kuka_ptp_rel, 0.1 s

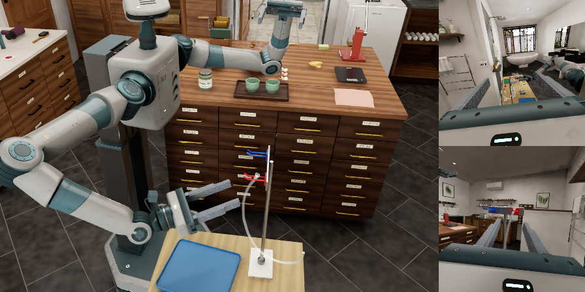R joints 56 103 -90 117 -122 -49 24, 504 -476 1138, 81 55 21, 57 -82 -8, 63. L joints 70 30 -10 111 -68 76 -3, 516 98 1438, 6 -99 -9, -100 -6 4, 128. Torso joints 723. Camera 696 -1223 1833, -24 79 -57, 96 29 0

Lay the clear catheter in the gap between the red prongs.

R: PTP_REL {A1 -0.52, A2 0.94, A3 -1.04, A4 -0.56, A5 -0.88, A6 -2.03, A7 0.51}
R: GRIP(72.6)
